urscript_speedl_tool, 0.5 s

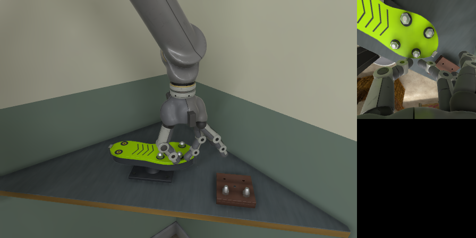R 8 358 470, 0 100 -2, 94 0 33, 10, tips 0 -21 176, 30 108 169, 0 13 177, -30 108 169. Base. Camera 461, -1 47 88, 100 1 0

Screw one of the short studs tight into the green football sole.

speedl(in_tool([-0.034, 0.007, 0.001, 0.01, -0.05, -0.34]), a=5)
rq_move(255)
set_thumb([0.000, 0.000, 0.000])
set_index([0.000, 0.000, 0.000])
set_middle([0.000, -0.003, 0.000])
set_ring([0.000, 0.000, 0.000])
set_base([0.000, 0.000, 0.004])
